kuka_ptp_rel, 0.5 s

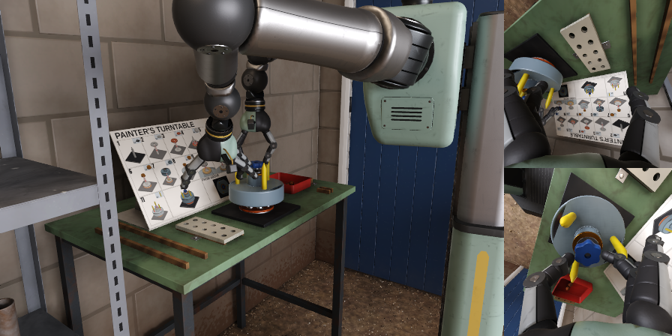R joints 109 22 -109 108 -73 13 154, 481 -76 168, 0 0 -100, 93 37 0, 42, tips 0 -30 145, 23 89 140, 0 29 146, -23 82 144. L joints 108 64 -117 133 -47 -11 22, 483 171 168, 36 -39 -85, 67 74 -5, 124, tips 0 72 145, 23 -102 129, 0 -70 146, -23 -102 129. Torso joints 759. Base. Camera -15 979 425, 42 -87 -24, -90 -43 -1

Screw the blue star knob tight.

R: PTP_REL {A1 5.68, A2 -2.25, A3 -6.71, A4 0.93, A5 6.63, A6 3.25, A7 -59.67}
R: GRIP(49.6)
R: SET_thumb({thumb_x 0.0, thumb_y -0.6, thumb_z -0.1})
R: SET_index({index_x 0.0, index_y 6.2, index_z -5.5})
R: SET_ring({ring_x 0.0, ring_y 14.4, ring_z -11.2})
